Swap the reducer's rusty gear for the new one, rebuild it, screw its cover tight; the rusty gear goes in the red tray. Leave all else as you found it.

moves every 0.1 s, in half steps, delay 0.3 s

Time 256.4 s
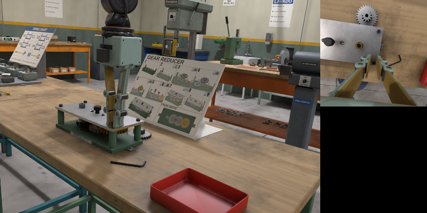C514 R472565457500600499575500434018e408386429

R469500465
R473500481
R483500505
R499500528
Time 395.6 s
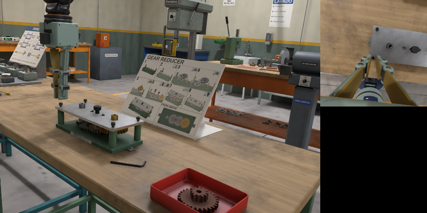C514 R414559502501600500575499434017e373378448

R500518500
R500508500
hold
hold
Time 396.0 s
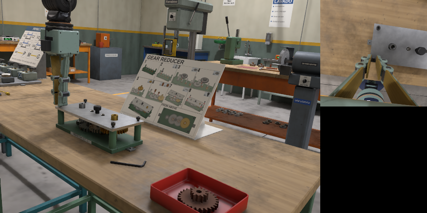C514 R414565502500600500575500434017e377380452

hold
R490500488
R483500479
R499498484
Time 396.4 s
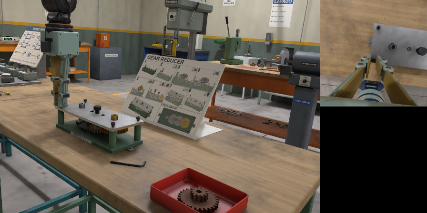C514 R414565502500600500575500434017e377380452

R520500501
R531500521
R535500536
R517500533
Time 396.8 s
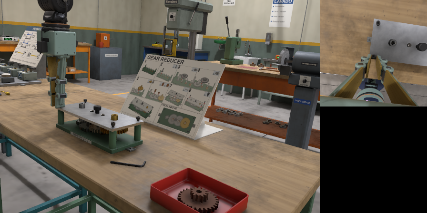C514 R413565500499600500575501434019e376380450

R495500519
R474500496
R464500474
R465500464
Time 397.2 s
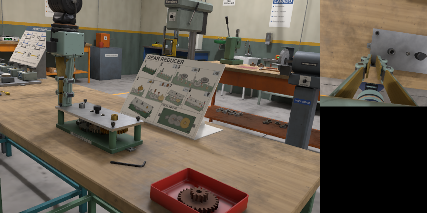C514 R417565506499600500575500434018e378382454

R481500466
R507498485
R526498504
R534502526
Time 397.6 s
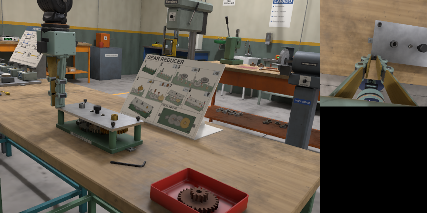C514 R411565499501600501575500434017e375379450

R535502536
R519500534
R495498519
R472498495
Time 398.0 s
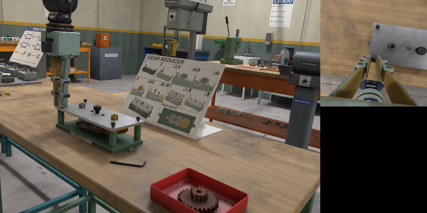C514 R416565503498600500575501434018e379381453

R464500474
R465500464
R481500466
R507500485
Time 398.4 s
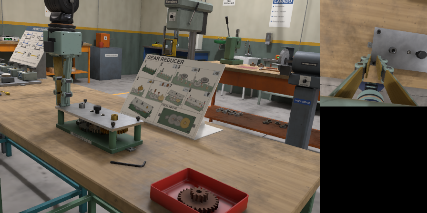C514 R414565503501600500575499434019e376380452

R528500505
R534502526
R535500536
R517500533
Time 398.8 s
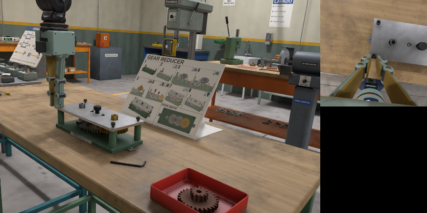C514 R413565500500600501576501434019e376379450

R495500519
R472500495
R464500474
R465500464
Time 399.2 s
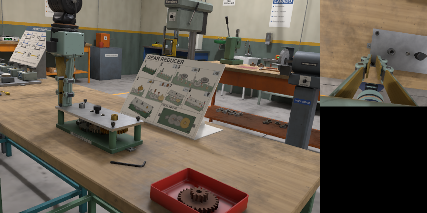C514 R417565506499600500575500434018e378382454

R481500466
R505500483500500502500
R526500502
R534502526
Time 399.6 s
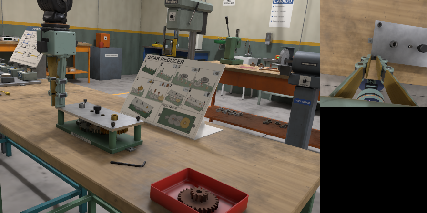C514 R411565499501600501575500434017e375379450

R536502538
R519504534
R495504519
R472502495
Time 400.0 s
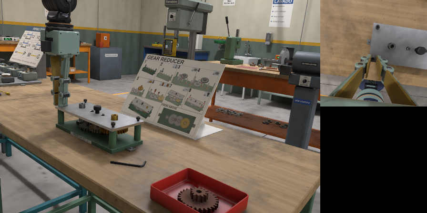C514 R416564503499600500575501434018e378381452

R463500476
R467500464
R481498466
R505498485
